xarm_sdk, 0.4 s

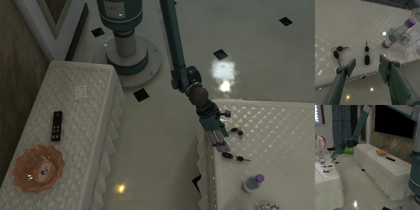R 863 679 112, 31 55 -78, 95 -18 25, 85. Camera 1371 394 1288, -50 -5 -87, -11 99 1
arm.set_servo_cartesian([862.8, 679.2, 112.5, 162.6, -35.1, 89.4])
arm.set_gripper_position(438)

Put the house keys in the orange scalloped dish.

arm.set_servo_cartesian([866.8, 680.5, 110.0, 161.9, -35.4, 89.3])
